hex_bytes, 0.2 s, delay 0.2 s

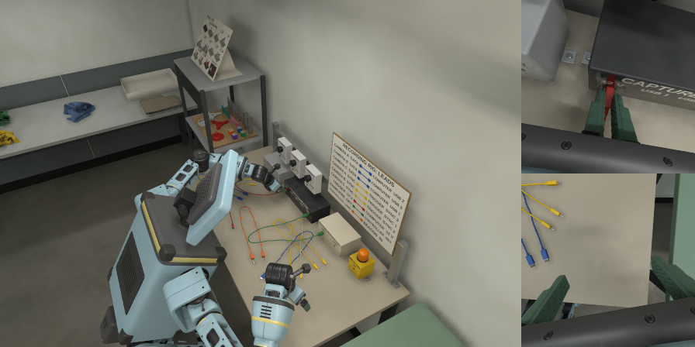R 71 1114 691, 26 94 23, 66 0 -75, 110. L 65 1262 1425, 57 77 27, 43 0 -90, 10. Base. Camera 1310, -3 63 78, 100 4 0

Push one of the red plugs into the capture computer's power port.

8008008008008008000007D27FF7AC800800800FFF8068007FD
